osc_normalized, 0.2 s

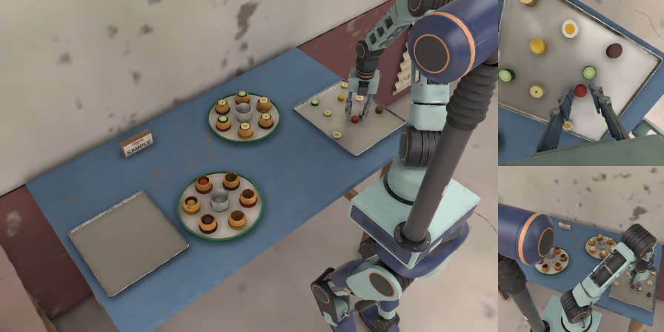R 416 -233 38, 0 0 -100, -75 -66 0, 40. Base. Camera -358 866 1217, 52 -41 -75, -63 -78 -1

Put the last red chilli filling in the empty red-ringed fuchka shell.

[0.000, 0.001, -0.002, 0.000, 0.000, 0.000, 0.62, 0.000, 0.000, 0.000]
